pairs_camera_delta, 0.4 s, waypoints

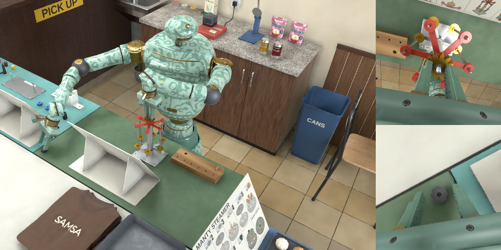R -733 98 1872, -44 85 30, -66 -53 54, 49. L -182 -46 1763, -5 77 63, -84 -37 39, 22. Base. Camera 1356, 6 -77 -63

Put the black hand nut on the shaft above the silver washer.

R: position x=-2 y=+24 z=+17 rotation rx=-0.2 ry=+2.7 rz=+1.5 grip=-5 | L: position x=+1 y=-15 z=-13 rotation rx=+0.5 ry=+0.1 rz=+0.7 grip=+6 | base forward=+0 left=+0 turn_left=+0.0
